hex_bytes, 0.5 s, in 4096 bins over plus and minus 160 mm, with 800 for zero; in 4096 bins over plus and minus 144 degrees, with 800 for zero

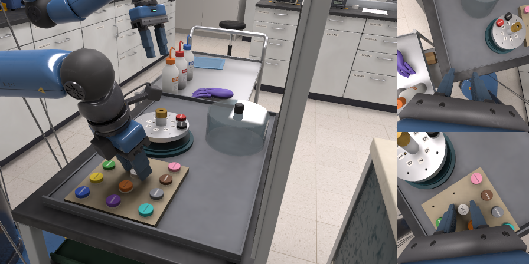R -99 375 506, 23 93 28, 77 0 -64, 34. L -102 259 899, 26 94 -23, -66 0 -75, 40. Base. Camera 417, 3 50 87, 100 -6 0

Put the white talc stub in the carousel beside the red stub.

8138037D4800800800D2B800800800800800800943800800800
